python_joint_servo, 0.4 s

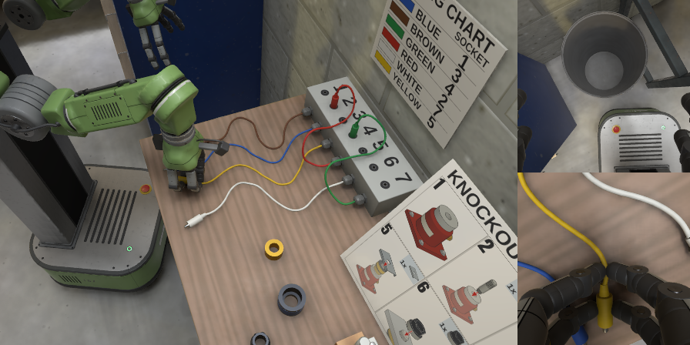R joints 7 -26 84 58 64 -152 150, 465 -242 19, 3 0 -100, -5 -100 0, 0, tips 19 -5 148, 18 10 148, -18 13 146, -18 -12 146. L joints -2 -47 40 133 130 135 -142, 328 188 8, 34 -1 -94, -6 -100 -1, 126, tips 18 74 147, 18 -74 147, -18 -74 147, -18 74 147. Torso joints 712. Camera 633 -720 777, -3 56 -83, 100 8 2
right.servo_j([0.116, -0.449, 1.465, 1.012, 1.113, -2.654, 2.613])
right.gripper.move(0.000)
right.move_thumb(0.019, -0.005, 0.148)
right.move_index(0.018, 0.010, 0.148)
right.move_middle(-0.018, 0.013, 0.146)
right.move_ring(-0.018, -0.012, 0.146)
left.servo_j([-0.038, -0.817, 0.699, 2.323, 2.264, 2.355, -2.473])
left.gripper.move(0.126)
left.move_thumb(0.018, 0.074, 0.147)
left.move_index(0.018, -0.074, 0.147)
left.move_middle(-0.018, -0.074, 0.147)
left.move_ring(-0.018, 0.074, 0.147)
torso.move(0.712)

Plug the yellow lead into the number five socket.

right.servo_j([0.094, -0.453, 1.480, 1.084, 1.077, -2.605, 2.597])
right.move_thumb(0.019, 0.009, 0.140)
right.move_index(0.018, -0.011, 0.139)
right.move_middle(-0.018, -0.003, 0.140)
right.move_ring(-0.018, 0.003, 0.139)
